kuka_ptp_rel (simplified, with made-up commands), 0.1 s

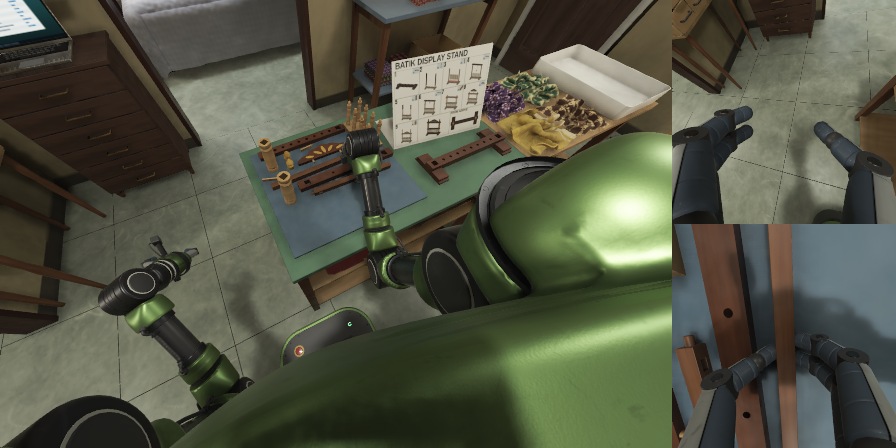R joints 11 13 114 -1 -86 163, 564 -344 29, 1 -20 -98, -100 -3 0, 14, tips 0 -15 144, 12 18 146, -12 16 147. L joints 17 -8 130 31 -89 69, 523 316 27, 65 33 -68, 16 -94 -30, 67, tips 0 42 146, 12 -42 147, -12 -42 147. Torso joints 485. Base. Head -26 61. Camera 92 -29 673, 43 -21 -88, -43 -90 0

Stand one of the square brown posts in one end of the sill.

R: GRIP(0.1)
R: SET_thumb({thumb_x 0.0, thumb_y -0.7, thumb_z 1.1})
R: SET_middle({middle_x 0.0, middle_y -1.2, middle_z -0.7})
L: GRIP(67.7)
